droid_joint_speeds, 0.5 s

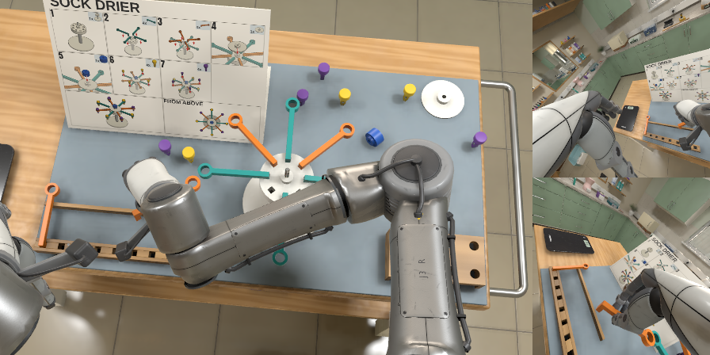R joints 50 58 -63 124 32 -83 84, 626 -220 190, 1 1 -100, 99 -15 1, 5, tips 17 40 135, 26 61 136, 7 62 135, -12 61 132. L joints 107 38 -65 96 -104 96 -100, 559 -50 483, 0 0 -100, -100 0 0, 104, tips 9 10 133, 25 -112 135, 6 -113 135, -11 -113 131. Torso joints 851. Base. Camera 258 -165 1165, 27 -23 -94, -64 -77 1

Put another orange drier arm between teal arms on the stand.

[-0.23, 0.33, 0.20, 0.44, 0.20, -0.79, 1.06, 1.00, 0.000, 0.000, 0.000, 0.000, 0.000, 0.000, -0.001, -0.002, -0.001, 0.002, -0.002, -0.002, 0.00, 0.00, 0.00, 0.00, 0.00, 0.00, 0.00, 0.00, 0.000, 0.000, 0.000, 0.000, 0.000, 0.000, 0.000, 0.000, 0.000, 0.000, 0.000, 0.000, 0.002, 0.000, 0.000, 0.000]
